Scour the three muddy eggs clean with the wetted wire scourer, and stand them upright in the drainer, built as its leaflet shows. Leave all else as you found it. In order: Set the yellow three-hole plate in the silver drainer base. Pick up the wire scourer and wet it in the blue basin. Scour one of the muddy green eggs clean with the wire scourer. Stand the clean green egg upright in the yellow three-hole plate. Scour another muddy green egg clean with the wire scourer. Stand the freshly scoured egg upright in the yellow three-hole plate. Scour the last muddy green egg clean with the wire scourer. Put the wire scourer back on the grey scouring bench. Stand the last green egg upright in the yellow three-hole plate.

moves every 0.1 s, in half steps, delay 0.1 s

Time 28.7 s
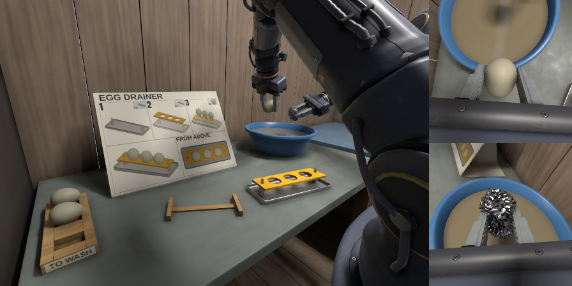C516 R586529467409540493477464590031e650461407 L557520444526584548560525424044e526457338

R505476483508490527500 L571506565517544526500
R492488488505494515500 L556506552514540524500
R487498491 L537504534512534519500
L516500515509520511500
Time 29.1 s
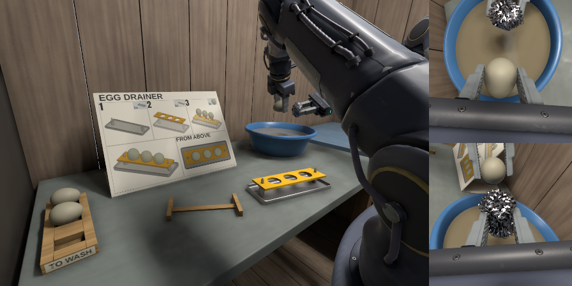C516 R586525465404525489478455587031e655464408 L570521457526584548528541413044e536467351

hold
hold
R500498497
hold
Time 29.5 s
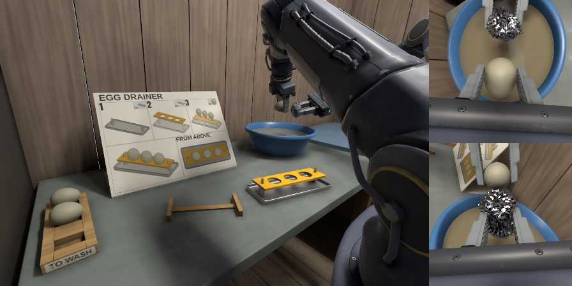C516 R585525464404526489478456587031e654464408 L571521458526583549522544413044e537469353

hold
L497498497
R498496496 L496498496
hold
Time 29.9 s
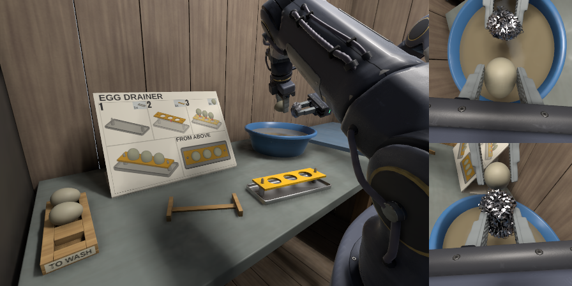C516 R585525464404526489478456587031e654464408 L571521459526583549522544413044e537469353

hold
hold
R467494486 L500496497
R440488477500498500500 L500496500498494496500
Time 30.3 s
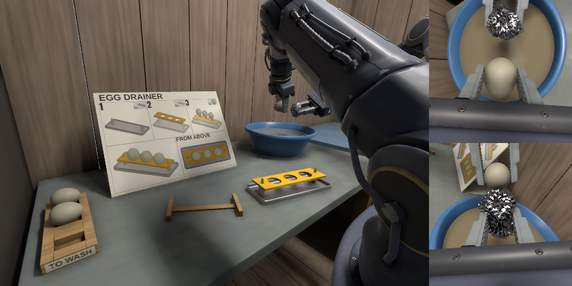C516 R585525464404526489478456587031e654463408 L571521458526583549522544413044e537469353

R447480475 L499498499488460478500
R477472481 L499498499480436463500
R482446467 L503496497495482490500
R474432454 L503498497518554530500
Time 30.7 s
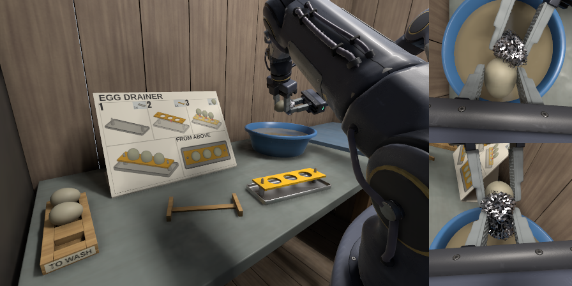C516 R577521460404526488478456587031e652461406 L570521459526583549552531420044e538469353

R488478481 L501498496529594554500
R512544522 L503500497526588551500
R509582544500500500500 L503500500508524515500
R490570534 L504500496485452469500
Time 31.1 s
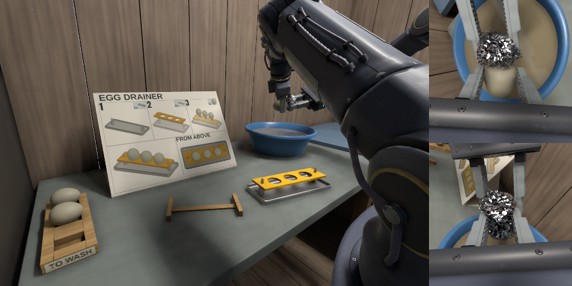C516 R576520459404526488477456587031e652458404 L570521459526583549492552415044e536470354

R492510503 L501494493472410444500
R507450474 L500496494474414449500
R498416455 L501496496495478487500
R478424450 L500498497517550529500
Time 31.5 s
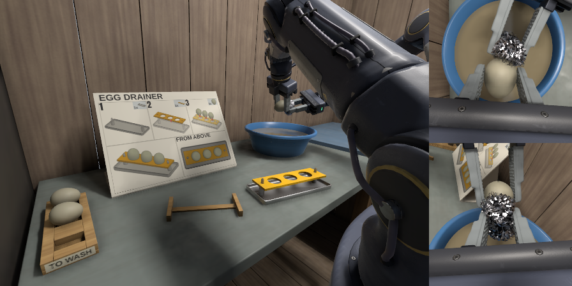C516 R576520460404526489478455587031e652461406 L571521459526583549551531420044e538468353

R489480482 L499500499529594554500
R517542523 L501500499529592554500
R517582546 L503500500508524515500
R496574537 L503498497485450469500
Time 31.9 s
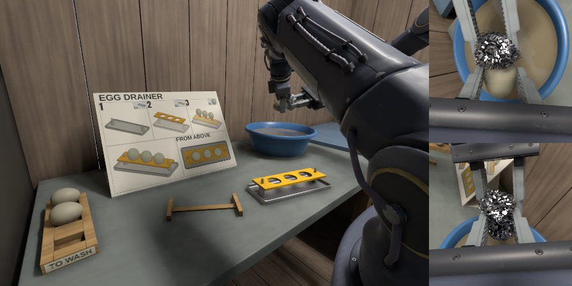C516 R576519459404526488477456587031e652457403 L570521459526583549491553416044e536470353

R490508502 L500496494472408444500
R499438469 L500496494472412447500
R487412450 L500496494492478488500
R470438453 L501498499515552531500
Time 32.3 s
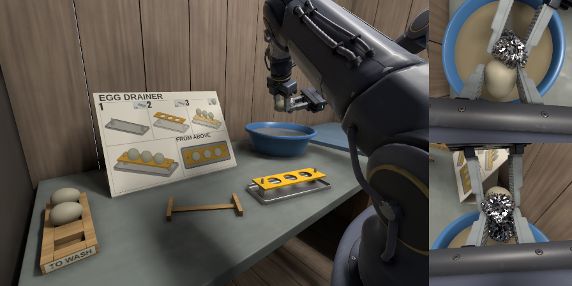C516 R576517458404526489478455587031e652459405 L571521458526583549551531420044e538468353

R487490485 L500500500529594554500
R521534519 L501500499529590551500
R524570541 L501500499509524514500
R506574541 L503498497485448469500
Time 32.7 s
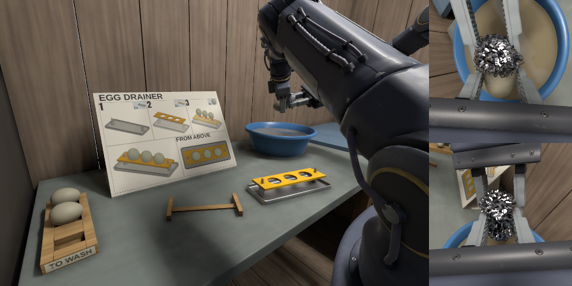C516 R575517457404526488477456587031e652456402 L570521459526583549491553415044e536470354

R498522511 L501496496471408446500
R499454475 L501494496472412447500
R484422453 L500494494494478486500
R467440453 L500496494518552530500
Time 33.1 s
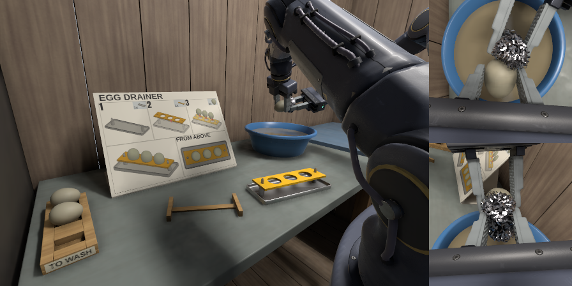C516 R576517458404526489478455587031e652459405 L571521459526583549551531420044e539468353

R487488485 L500500497529592554500
R519530518 L501500499529592554500
R527552533 L501500499512538522500
R510552528 L503498497494482489500
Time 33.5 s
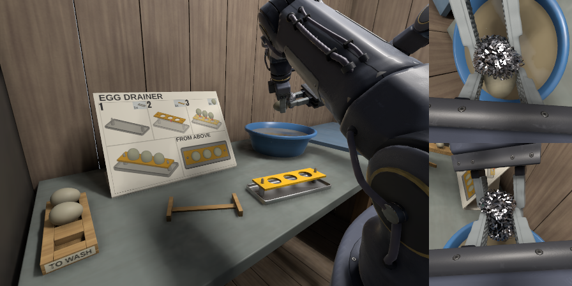C516 R575517457404526488477456587031e652456401 L570521459526583549490553416044e537470353

R495548523 L501496496485448469500
R494542519 L501494496485450469500
R497512503 L501496496497488492500
R501476484 L500496497509530517500
